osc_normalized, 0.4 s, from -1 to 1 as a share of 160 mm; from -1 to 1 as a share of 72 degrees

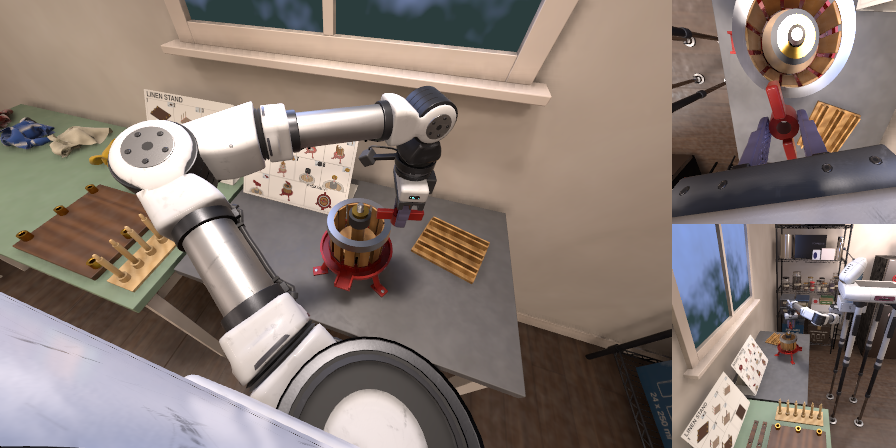R 634 15 283, 0 -1 -100, 97 26 0, 34. Base. Camera 243 25 693, 60 21 -77, 33 -94 0

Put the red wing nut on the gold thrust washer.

[0.045, 0.454, 0.140, 0.001, 0.001, 0.009, 0.64, 0.000, 0.000, 0.000]
